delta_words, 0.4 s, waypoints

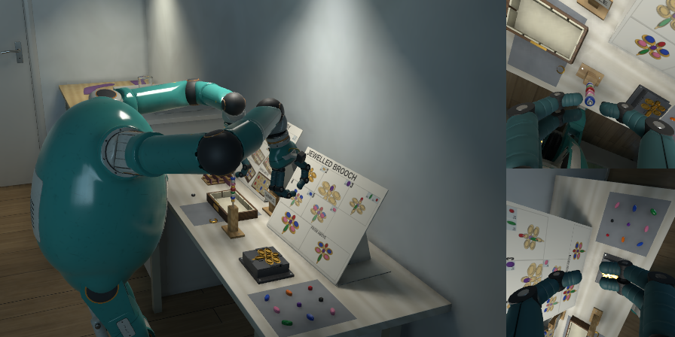R 123 577 1409, 33 94 6, -70 29 -65, 22, tips 0 -20 130, 12 19 131, -12 19 130. L -53 646 1706, 0 100 -1, 76 -1 -65, 21, tips 0 20 129, 12 -18 131, -12 -18 130. Base. Camera 846, 1 34 94, 100 -2 0

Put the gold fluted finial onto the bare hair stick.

R right 0 open 1t500500500i500499500m500500500 L left 29 up 19 away 47 tipnear 1 ccw 6 tipright 9 close 1t500500500i500500500m500500500
